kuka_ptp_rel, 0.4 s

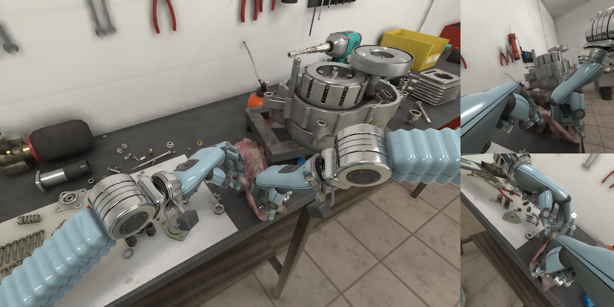R joints 27 92 -37 138 64 -47 40, 384 -202 917, -27 -3 -96, 86 44 -26, 0, tips 17 84 125, 18 94 128, 6 70 80, -10 65 58, -22 62 51. L joints 39 28 -42 119 39 -49 40, 445 -151 973, -14 -50 -85, -72 64 -26, 0, tips 17 -82 125, 17 -97 128, 5 -58 81, -6 -156 122, -21 -61 52. Torso joints 391. Head -19 41. Camera 126 -28 1357, 71 -24 -66, -32 -95 0

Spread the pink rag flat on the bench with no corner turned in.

; hold
